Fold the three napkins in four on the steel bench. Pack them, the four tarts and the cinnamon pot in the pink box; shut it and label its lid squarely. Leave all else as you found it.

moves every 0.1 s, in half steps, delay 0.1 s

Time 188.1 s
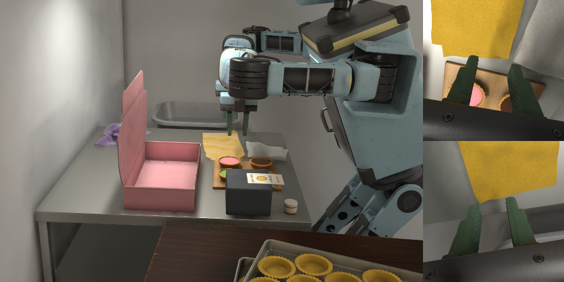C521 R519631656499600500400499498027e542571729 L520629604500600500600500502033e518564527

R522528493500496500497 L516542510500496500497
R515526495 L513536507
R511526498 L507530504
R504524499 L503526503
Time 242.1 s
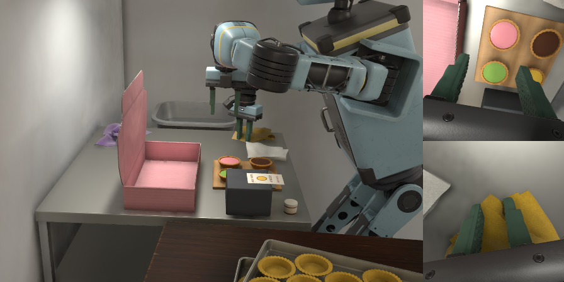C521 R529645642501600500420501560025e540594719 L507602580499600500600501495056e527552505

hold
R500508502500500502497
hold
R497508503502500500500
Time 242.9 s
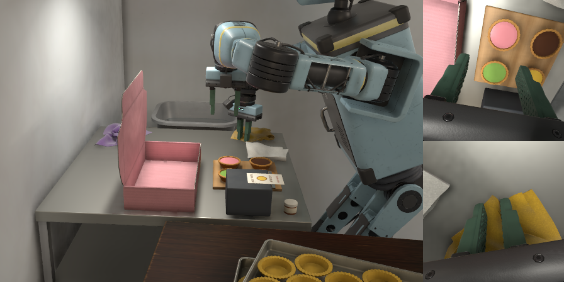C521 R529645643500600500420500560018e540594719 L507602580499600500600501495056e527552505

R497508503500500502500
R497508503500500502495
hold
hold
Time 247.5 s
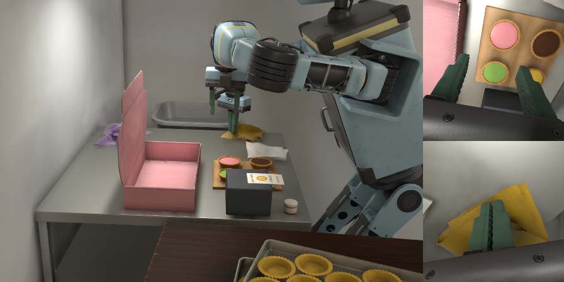C521 R518639645499600500426500567002e539590719 L507602580500600500600500495056e527551505

R474500498500508500500
R474500496500508500500
R472502496500508500500
R470500497500508500500
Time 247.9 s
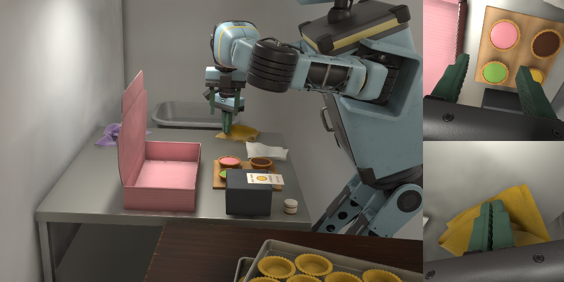C521 R513639644500600500430500571002e537590717 L507602580500600500600500495056e527551505

R468500497500508500500
R466500495500510500500
R464500494500510500500
R464500494500510502500
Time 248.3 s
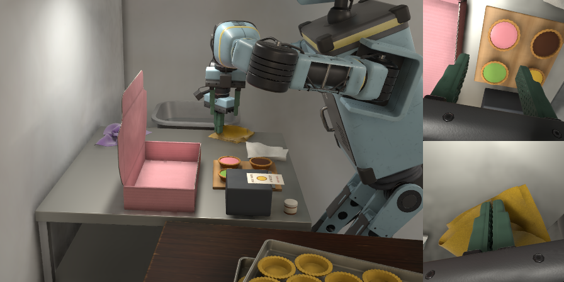C521 R504639644500600500435500576002e535589714 L507602580500600500600501495056e527551505

R466500495500510502500
R466500495500510500500
R466500495500508500500
R466502495500508500500
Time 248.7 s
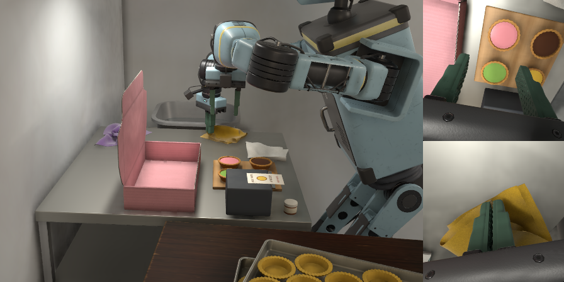C521 R497639642500600500441500581002e533589710 L507602580500600500600501495056e527551505

R468502495500510500500
R471500494500508502500e489492485
R473498494500508502500
R475500494500508500500
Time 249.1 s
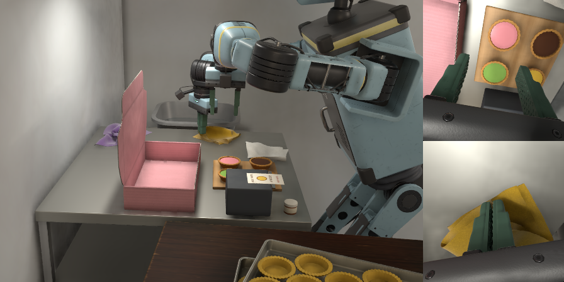C521 R491639641499600500445500584002e531589708 L507603580500600500600500495056e527552505

R477500495500506500500
R478500497500506500500
R482500496
R486500497500504500500
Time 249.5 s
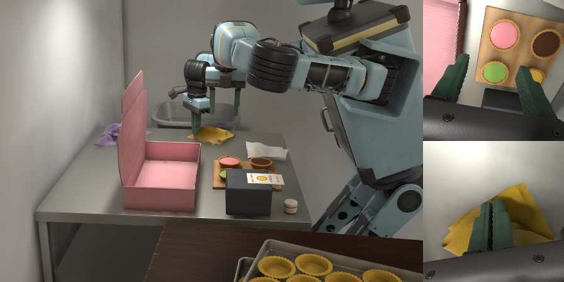C521 R486639640500600500450500586002e529588704 L507602580500600500600500495056e527552505

R490500498
hold
R498500500
hold
hold
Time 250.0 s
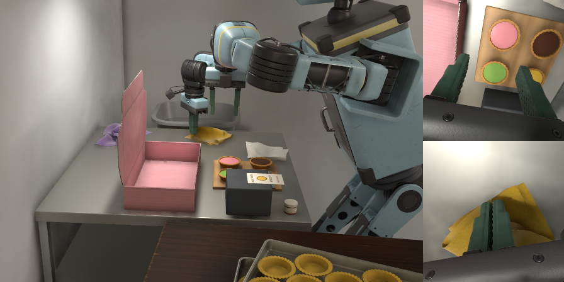C521 R484639640500600500451500587002e529588703 L507602580500600500600500495056e527552505

L498504508
L496508518502500498500
L496512526506500499500
L495514532508500500503
L492514537508500500500e489502520
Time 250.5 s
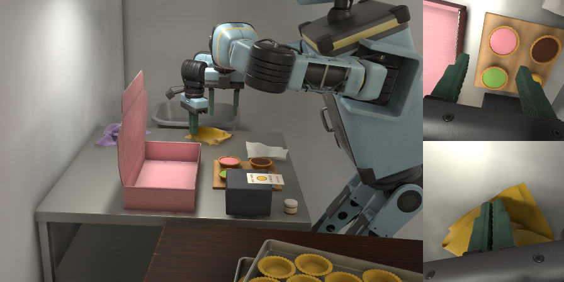C521 R484639640500600500451500587002e529588703 L506604584500600503600500495056e526553507

L491516541508500500500e489502524
L492518543508500500500e486512526
L492520545508500500500
L492520545510500500500
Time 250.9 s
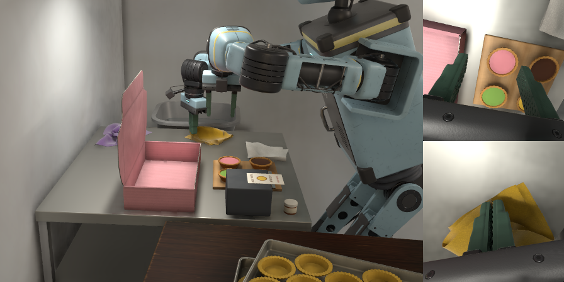C521 R484639640500600500451500587002e529588703 L505608594501600509600500495059e522556514

L492516545510500500504
L493518541510500500500
L491516539508500500505
L494516536508500500500
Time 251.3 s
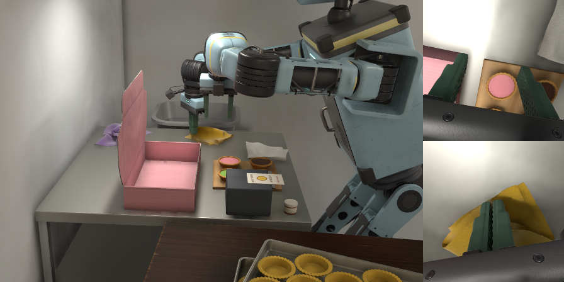C521 R484639640500600500451500587002e529588703 L503612603501599516600500495059e520559519

L494512529506500501506
L495510521504500501500
L499508516504500499500
hold
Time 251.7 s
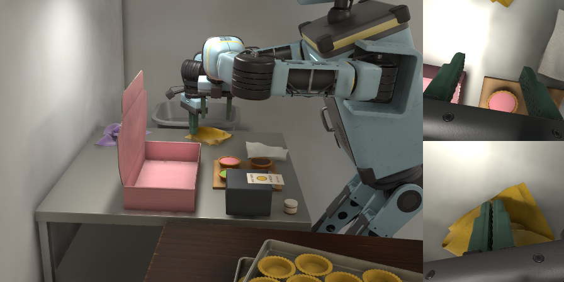C521 R484639640500600500451500587002e529588703 L502614608501598520600500495065e519561522

L500500502
hold
hold
R499504506
R495506511
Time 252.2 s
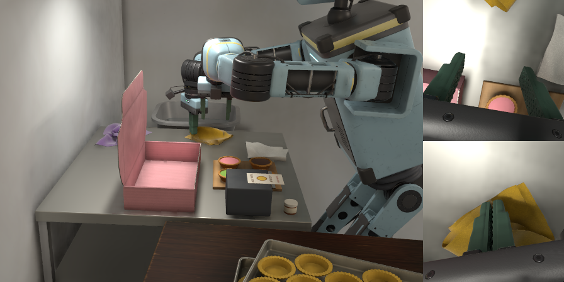C521 R484639640500600500451500587002e529588703 L502615610501598521600500495065e519562522

R492510517500498500500
R492510519500496500500
R492510519
R492510517500498500500
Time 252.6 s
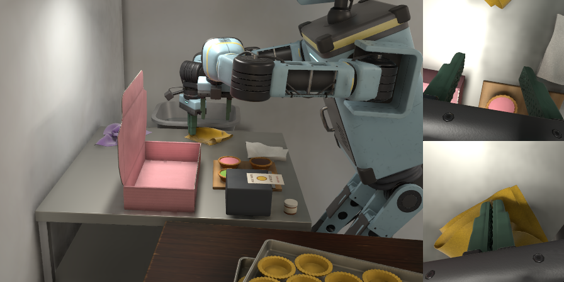C521 R483641644500600500449500586002e530588705 L502615609501598521600500495065e519562522

R493508513
R494504511500498500510
R494502507
R495500503500500500515
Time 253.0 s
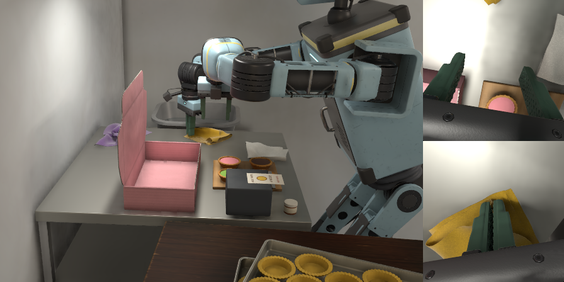C521 R481643646500600500448500585012e530589706 L502615609501598521600500495065e519562522

R497500503
R497498503
R497492503500498500500
R497482503500496500504
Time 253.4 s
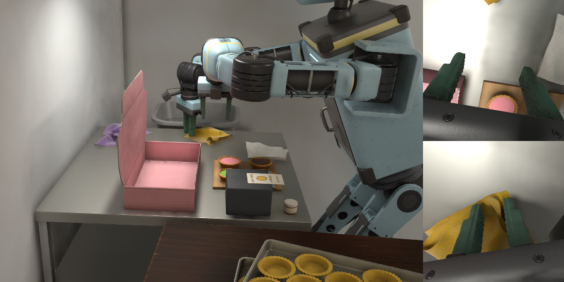C521 R481642647500600500448500585025e530588706 L502615609501598521600500495065e519562522

R497470505500494500500
R497462505500490500500
R497458505500488500500
R498460508500488500505
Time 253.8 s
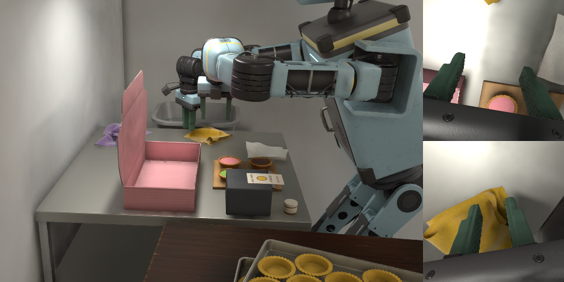C521 R480637648500600500444500583029e530586707 L502615609501598521600500495065e519562522

R503462515500486500500
R505462522500484500503e504474521
R512462529500480500500
R519462537500478500504
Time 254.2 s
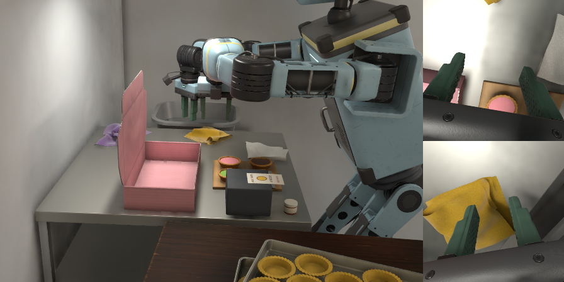C521 R480628651500600500435500576037e530581710 L502615609501598521600500495065e519562522

R523460546500476500500
R525460553500474500503
R530460558500472498500
R533460563502470498503
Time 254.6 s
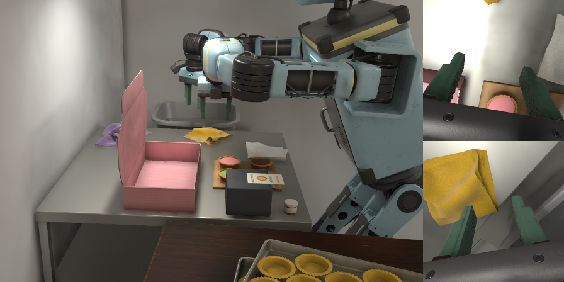C521 R485619661499600499423500563044e535577719 L502615609501598521600500495065e519562522

R533460565500470500500
R535462565500470500504
R535464565500470498500
R535466563500472498503
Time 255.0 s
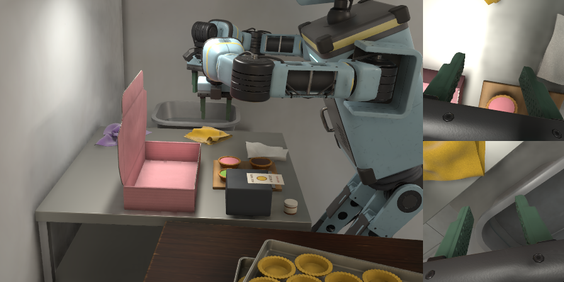C521 R494610676499600500409499541051e546573732 L502615610501598521600500495065e519562522

R532468560500474498500e546480541
R531472556502476500503
R528476549502478500500
R525482542500482498504 L500502500
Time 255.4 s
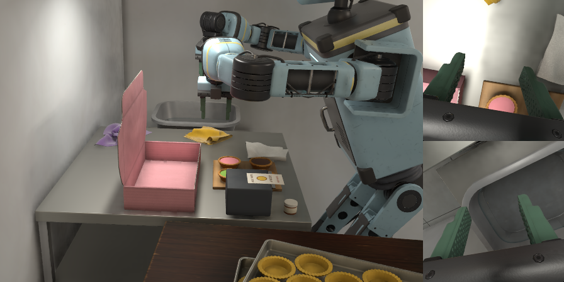C521 R501603689499600500403499523057e556569740 L502615610501598521600500495065e519562522

R517484534500486498500
R513488525500490500500
R508494512500494500500
R503498505
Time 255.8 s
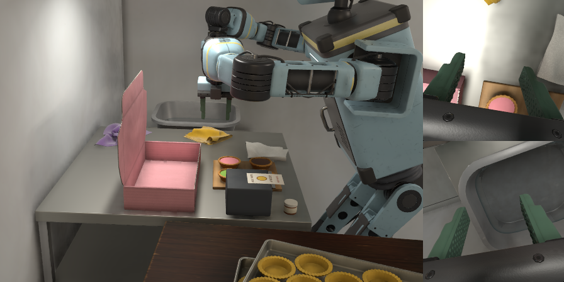C521 R504600695500600500401500514061e560568743 L502615610501598521600500495065e519562522

hold
hold
L502502509498498502497
L506504518498496502494
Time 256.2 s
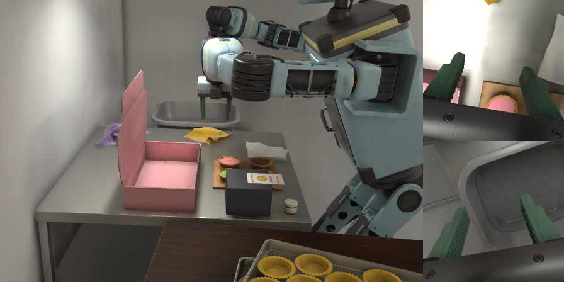C521 R504600696500600500401500513061e560568743 L502615610501598521600500495065e519562522

L509506526496496499500
L512508531496496499497
L513510536494496499500e491492541
L514512540494494501497
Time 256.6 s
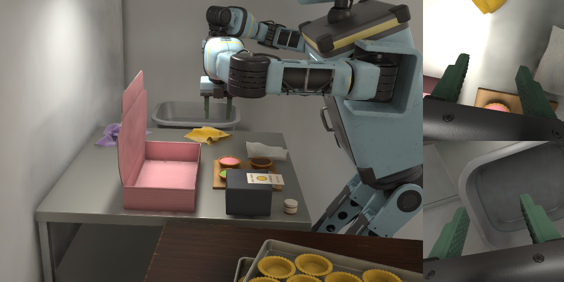C521 R504600696500600500401500513061e560568743 L504617617501599517600499498056e517561530

L517510545494494501500
L519512545492494498500
L518512547492492498500
L518514549494492501495
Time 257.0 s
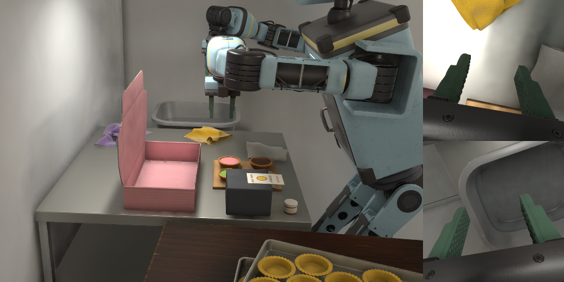C521 R504600696500600500401500513061e560568743 L508619625501599512600499503053e516561539

L518512549494494501500
L518512549492494500497
L516512547492494500500e505496561
L515512544494494501497e507494559
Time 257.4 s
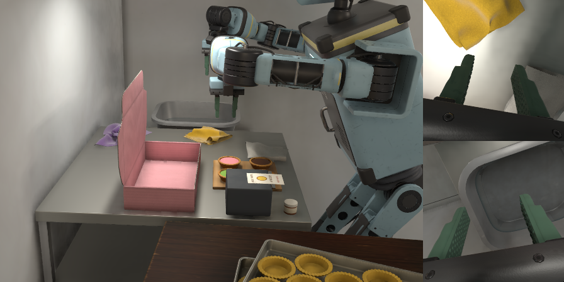C521 R504600696500600500401500513061e560568743 L512622636500600507600500508045e516561553

L515510542494494499500
L514510538494494499497
L513510534496494499500
L510506527498496502497
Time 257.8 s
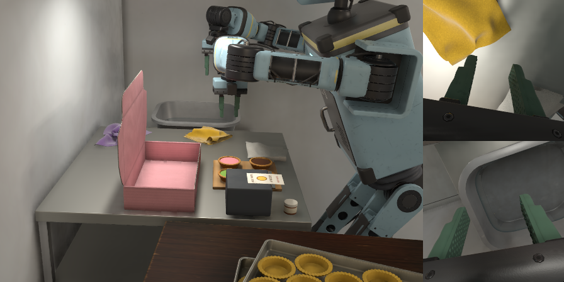C521 R504600696500600500401500513061e560568743 L515624644500600502599499512039e518561565

L508504520498498502500
L505504515498498500500
hold
hold
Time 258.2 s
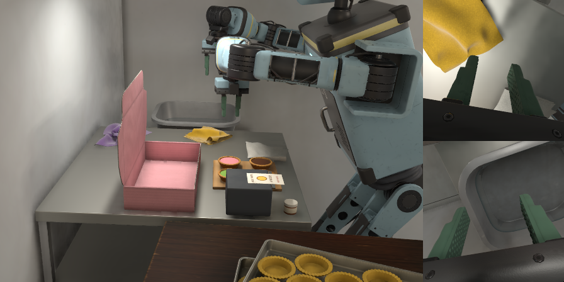C521 R505600696500600500401500513061e560568743 L517625649500600500599500514036e520562571

L500500500
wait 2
L500506502500502500500
L501514504
L501522504500502500500
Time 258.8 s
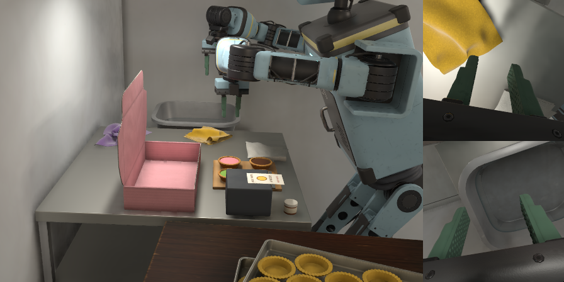C521 R504600696500600500401500513061e560568743 L517626649500600500599500514036e520562571

L501524506500504500497
L501526506
L501528506500504500500
L501530506
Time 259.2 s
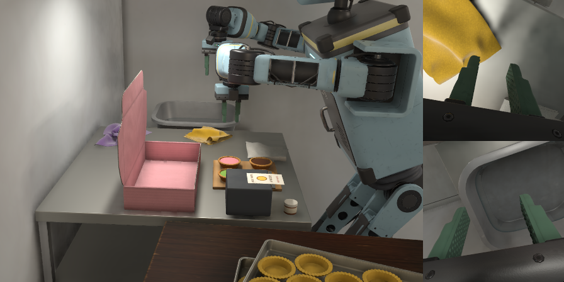C521 R504600696500600500401500513061e560568743 L517631650500600500599500512033e520566573

L501530506500502500500
L501526504500502502500
L502524502500502502500
L500522500e501506504
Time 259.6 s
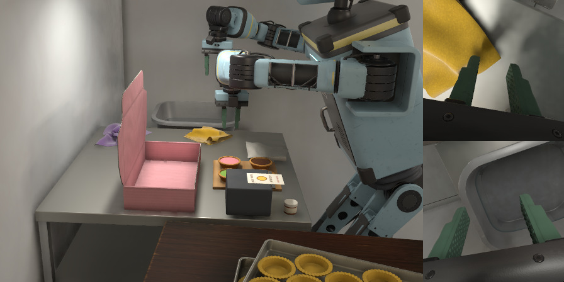C521 R504600696500600500401500513061e560568743 L517637651500600500600500510033e521569574

L498522500e502506502
L500520500e502508502
L502520500
L500518500
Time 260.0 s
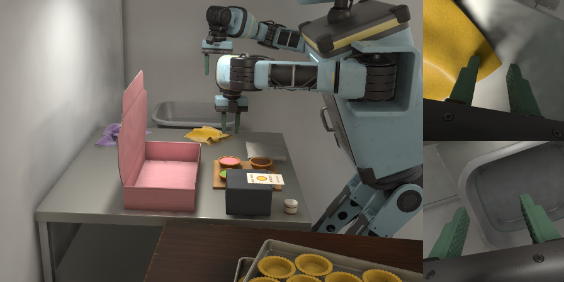C521 R504600696500600500401500513061e560568743 L517642651500600500600500509033e521571575

L500514500
L500512500
L500508500
hold
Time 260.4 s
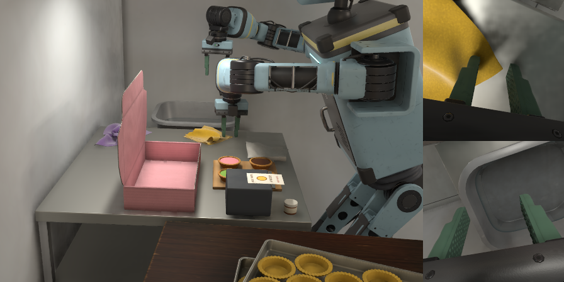C521 R505600695500600500401500513061e560568743 L517645651499600500600501509033e521573575

L500504500500500498494
hold
hold
hold
L500504500498500500494
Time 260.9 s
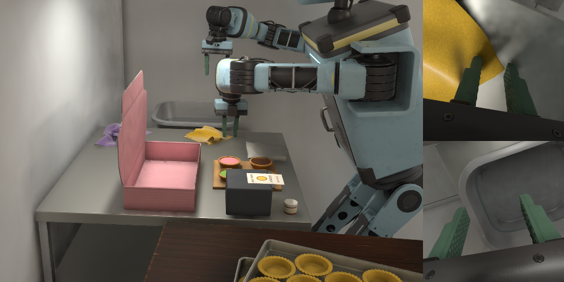C521 R504600696500600500401500513061e560568743 L517645651500600501600500509027e521573575

R500500500
hold
L502504498
L502504498500500500493
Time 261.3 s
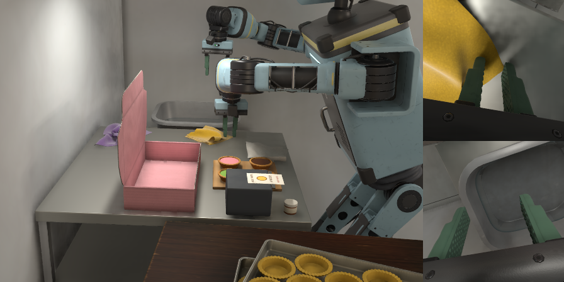C521 R505600695500600500401500513061e560568743 L517645651500600500600500509021e522573576

hold
hold
hold
L500504500500500498495
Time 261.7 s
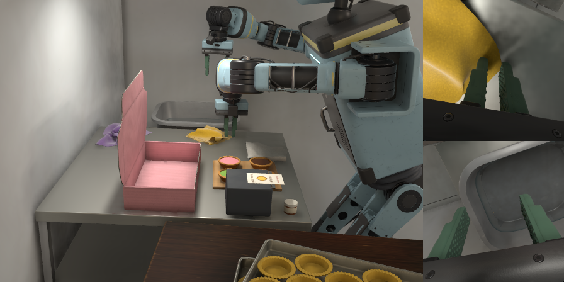C521 R505600695500600500401500513061e560568743 L517645651499600500600501509015e521573575

hold
hold
L500504500500500500497
hold
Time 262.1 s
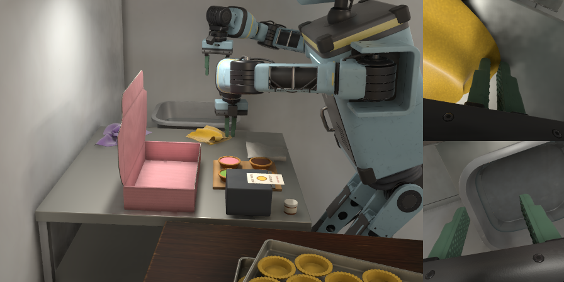C521 R505600695500600500401500513061e560568743 L517645651500600500600500509004e521573575

L500504498500500500495
hold
hold
L500504500
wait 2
L500498500498500500510
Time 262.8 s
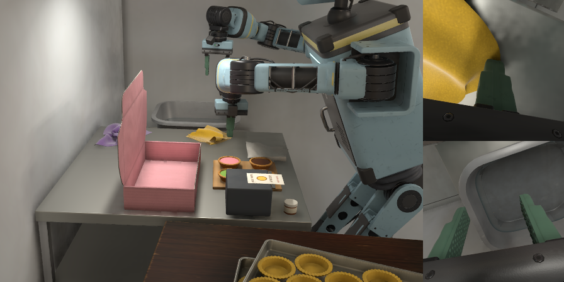C521 R505600695500600500401500513061e560568743 L517645651500600501600500509000e521573575

L500492500498500500508
L498486500
L498482500
L498484500500500500504
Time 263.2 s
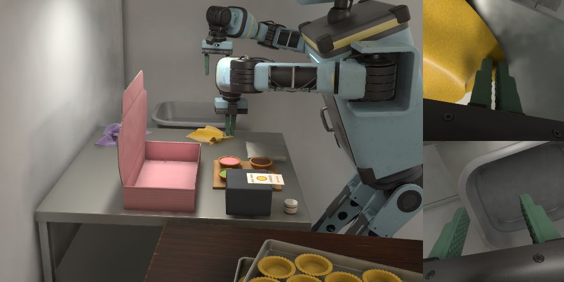C521 R505600696500600500401500513061e560568743 L517643651500600500600500509006e521572575

L498488500500500500513
L496494499
L496498501500500500510
L494500501
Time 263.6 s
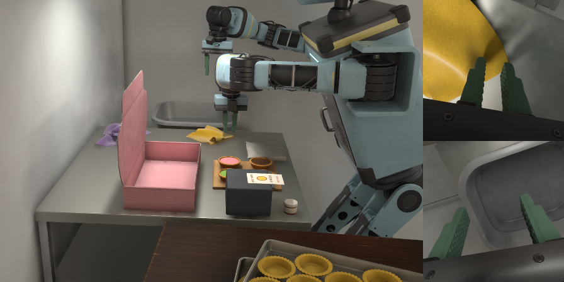C521 R505600696500600500401500513061e560568743 L517640651500600500600500509019e521571575

L494500501500500500509
hold
L498502500
L498506500
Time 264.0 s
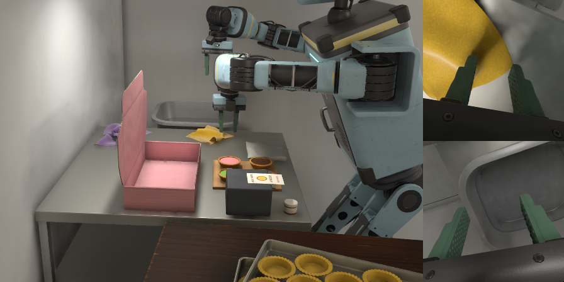C521 R505600696500600500401500513061e560568743 L515640651500600500600500509038e521571575

L498510500
L500516500
L500522500
L500520500
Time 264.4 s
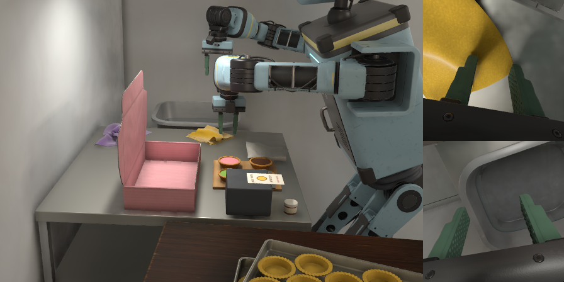C521 R505600696500600500401500513061e560568743 L515643651500600500600500509038e521573576

L500514500
L500508500
L500508500
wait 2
L500508500500500500493
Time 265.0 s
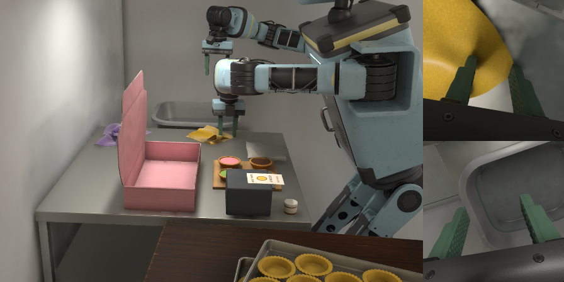C521 R505600695500600500401500513061e560568743 L515645651500600500600500509038e522574576

hold
hold
hold
L500508500500500500496
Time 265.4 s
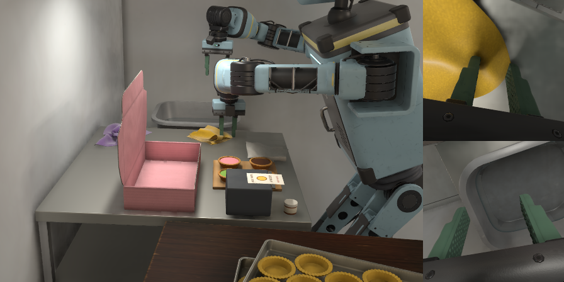C521 R505600695500600500401500513061e560568743 L515645652500600500600500509031e522574576

hold
hold
hold
L500508500500500500494
hold
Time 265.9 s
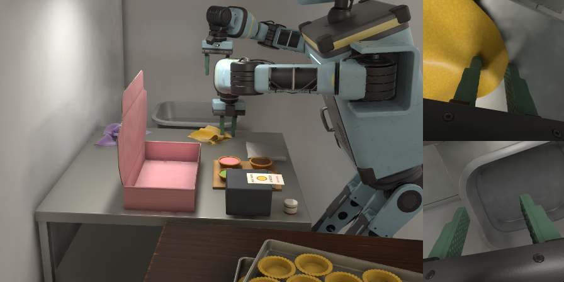C521 R505600695500600500401500513061e560568743 L515645652500600500600500509028e522574576

hold
hold
L498508498498498500496
hold
L500508500500500500500
